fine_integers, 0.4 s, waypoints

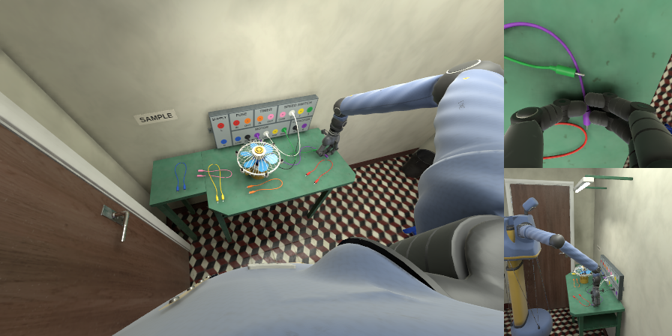R 761 -660 2, -5 -1 -100, 18 -98 0, 0, tips 0 -14 158, 15 4 160, -15 12 160. Base. Head -12 53. Camera 130 -26 850, 59 -13 -80, -22 -98 0
76092,-65977,245,31188,2819,-754,0,0,-1369,15824,1517,424,15955,-1517,1239,16010,0,0,0,-2177,9177

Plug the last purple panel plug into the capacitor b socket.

76082,-65930,1551,31324,1098,-723,0,0,-115,15073,1517,-526,15359,-1517,92,15426,1,0,0,-2173,9175
